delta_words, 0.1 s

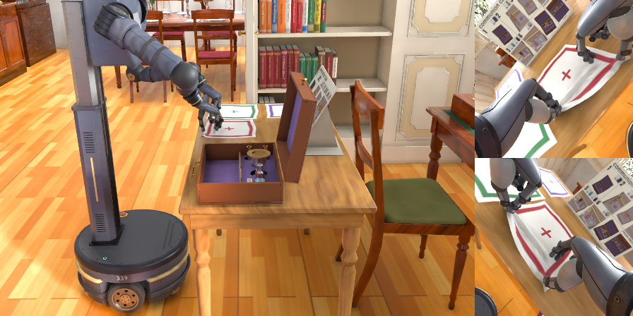R -130 707 2027, 0 100 1, 93 0 36, 42, tips 15 18 125, 24 75 126, 6 75 126, -10 40 66, -22 39 59. L -126 696 2193, 0 100 1, -95 0 32, 0, tips 15 -39 125, 22 -46 124, 7 -48 126, -10 -43 56, -22 -42 51. Base. Camera 742, -1 39 92, 100 2 0

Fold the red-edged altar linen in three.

R down 5 away 1 close 1t500500500i500500500m500500500r500499500l500500500 L open 1t504469485i497513494m497515491r500500500l500500500 B500500500
